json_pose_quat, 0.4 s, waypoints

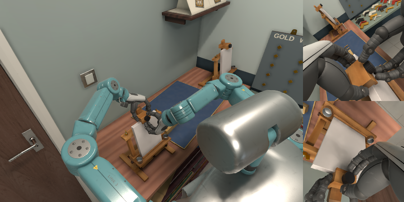R 493 44 1118, 96 20 -20, -25 29 -92, 33, tips 15 22 124, 24 71 125, 6 70 125. L 534 53 1116, -20 -5 -98, -23 97 0, 48, tips 16 -15 124, 24 -78 125, 6 -78 126. Base. Camera -17 299 1696, 68 -37 -64, -52 -85 -6
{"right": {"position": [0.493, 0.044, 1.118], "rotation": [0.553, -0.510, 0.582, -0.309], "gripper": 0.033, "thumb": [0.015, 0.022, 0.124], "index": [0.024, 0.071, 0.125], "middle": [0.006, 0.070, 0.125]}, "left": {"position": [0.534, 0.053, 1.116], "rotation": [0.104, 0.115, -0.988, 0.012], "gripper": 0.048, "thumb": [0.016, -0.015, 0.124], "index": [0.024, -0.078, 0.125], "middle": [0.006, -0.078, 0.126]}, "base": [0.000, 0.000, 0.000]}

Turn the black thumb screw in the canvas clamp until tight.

{"right": {"rotation": [0.558, -0.512, 0.578, -0.304], "gripper": 0.024, "thumb": [0.015, 0.028, 0.124], "index": [0.024, 0.067, 0.125], "middle": [0.006, 0.065, 0.125]}, "left": {"position": [0.534, 0.053, 1.117], "gripper": 0.033, "thumb": [0.020, -0.050, 0.114], "index": [0.023, -0.060, 0.121], "middle": [0.006, -0.061, 0.121]}}
